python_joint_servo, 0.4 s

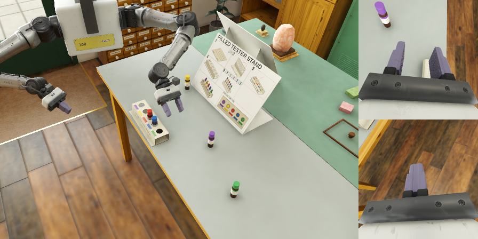R joints 67 67 -79 129 46 -31 -145, 492 -189 64, 63 61 -48, 70 -72 0, 0. L joints 105 36 -112 88 -134 56 82, 729 243 146, 81 14 -56, 17 -98 0, 47. Torso joints 236. Base. Camera 1552 -25 986, -66 23 -72, 32 95 1
right.servo_j([1.166, 1.170, -1.385, 2.255, 0.801, -0.539, -2.525])
right.gripper.move(0.000)
left.servo_j([1.835, 0.636, -1.961, 1.533, -2.341, 0.984, 1.431])
left.gripper.move(0.047)
torso.move(0.236)
base.move(0.000, 0.000, 0.000)

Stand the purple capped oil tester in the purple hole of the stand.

right.servo_j([1.166, 1.170, -1.386, 2.253, 0.802, -0.537, -2.527])
left.servo_j([1.750, 0.597, -1.950, 1.136, -2.248, 0.704, 1.180])
left.gripper.move(0.053)
